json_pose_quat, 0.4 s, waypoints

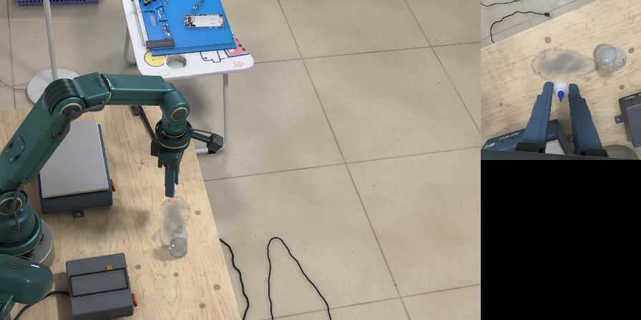R 320 37 111, 0 1 -100, -44 -90 -1, 20. Camera 105 -969 1383, 22 62 -75, 97 -24 9
{"arm": {"position": [0.320, 0.037, 0.111], "rotation": [0.004, -0.975, 0.223, 0.000], "gripper": 0.020}}

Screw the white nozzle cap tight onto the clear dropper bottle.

{"arm": {"position": [0.319, -0.040, 0.119], "rotation": [0.000, -0.990, 0.141, -0.001], "gripper": 0.000}}
